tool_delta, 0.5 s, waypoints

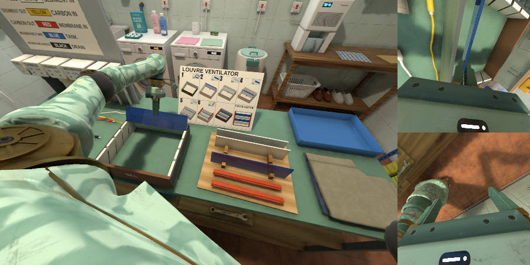R 528 423 -226, 0 100 0, 80 0 -60, 110. L -208 451 519, -11 87 -49, -18 -50 -85, 5. Base. Head 37 49. Camera 586, 0 75 66, 100 0 0

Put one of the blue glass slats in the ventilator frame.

R500500500 L499501507499502500495 B500500500
